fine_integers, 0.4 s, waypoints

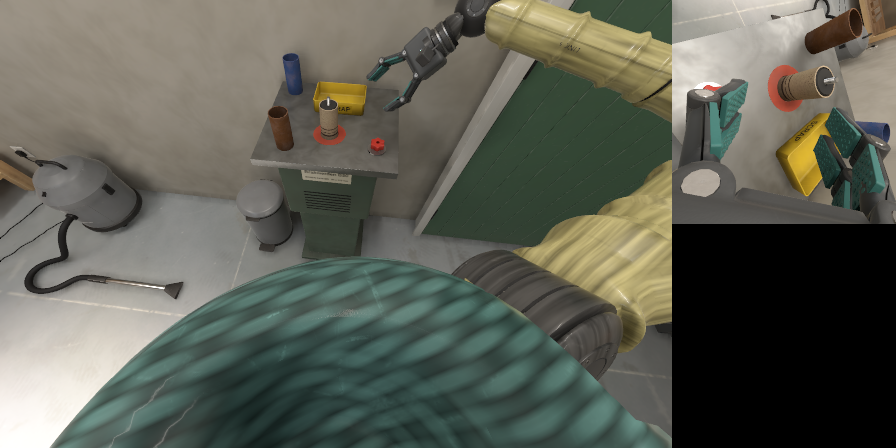R 623 -376 1039, 29 62 -73, 85 19 49, 77. Base. Head -23 60. Camera 112 -27 1410, 46 -19 -87, -39 -92 0
62285,-37615,103919,-15899,-23245,-10972,7663,0,0,0,-4007,10500

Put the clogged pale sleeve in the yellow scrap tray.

64452,-36278,104484,-12184,-27604,-8335,7665,2,0,1,-4008,10483
